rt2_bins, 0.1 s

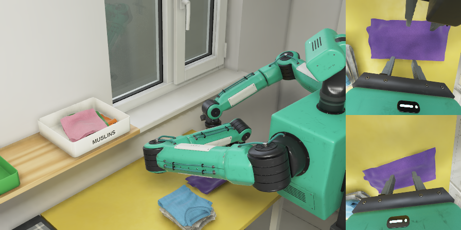R 557 -75 853, -17 1 -99, -13 -99 1, 48. L 457 -36 852, 22 1 -98, -14 -99 -4, 48. Base. Camera -458 1077 1907, 65 -58 -49, -67 -75 0

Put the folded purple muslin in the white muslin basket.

0 128 132 125 130 130 135 143 129 126 126 127 129 135 144 128 128 128
